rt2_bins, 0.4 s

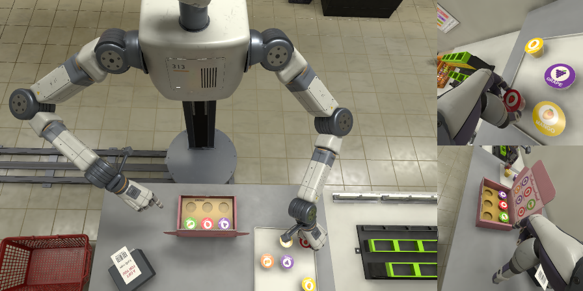R 410 -193 963, 0 0 -100, 50 87 0, 72, tips 15 -12 123, 15 106 124, 6 44 75, -10 40 66, -21 39 60. L 572 397 844, 0 0 -100, -73 -68 0, 24, tips 15 -19 124, 16 -73 125, 6 -43 71, -10 -40 63, -21 -39 57. Base. Camera 635 17 1987, -38 5 -92, 4 100 4

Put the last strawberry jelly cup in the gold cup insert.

0 128 128 128 128 128 128 65 128 128 128 128 128 128 128 128 128 128 128 128 128 128 128 111 83 161 128 128 128 231 128 127 128 128 129 128 128 128 126 128 128 126 128 127 126 128 128 128
